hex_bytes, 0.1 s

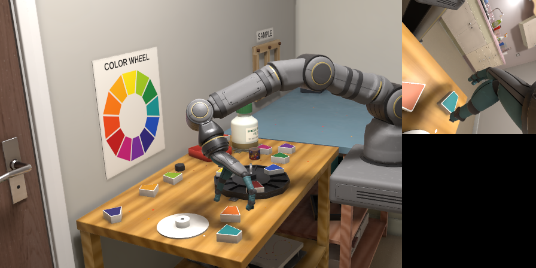R 49 466 1003, -13 97 -21, 81 -1 -58, 77, tips 13 -5 104, 18 84 105, 3 84 105. Base. Camera 552, -2 29 96, 100 6 0

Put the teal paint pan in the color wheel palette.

8077FE82B8008008000C6800800800800800800800800800800800800
